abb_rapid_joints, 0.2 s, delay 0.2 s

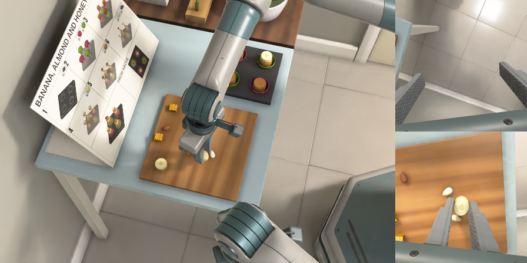R joints 101 39 -112 91 -82 75 -83, 661 -261 59, 0 0 -100, 74 67 0, 25. L joints 107 18 -92 73 104 -98 56, 689 79 260, 0 0 -100, 0 100 0, 128. Torso joints 596. Base. Camera 802 283 1307, -10 -44 -89, -96 27 -2
T_ROB_R: MoveAbsJ [100.7,39.3,-111.7,91.0,-82.0,74.8,-82.9], vmax, fine, tool0;
T_ROB_R: g_MoveTo 24.9;
T_ROB_L: MoveAbsJ [106.5,17.6,-91.6,73.1,104.0,-97.7,56.3], vmax, fine, tool0;
T_ROB_L: g_MoveTo 128.0;
Set_torso [595.5];
Set_base [0.0,0.0,0.0];

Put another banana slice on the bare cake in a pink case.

T_ROB_R: MoveAbsJ [106.5,55.8,-114.8,109.9,-85.2,76.3,-80.6], vmax, fine, tool0;
T_ROB_R: g_MoveTo 23.7;
T_ROB_L: MoveAbsJ [106.6,17.5,-91.6,72.9,104.0,-97.8,56.2], vmax, fine, tool0;
Set_torso [594.4];
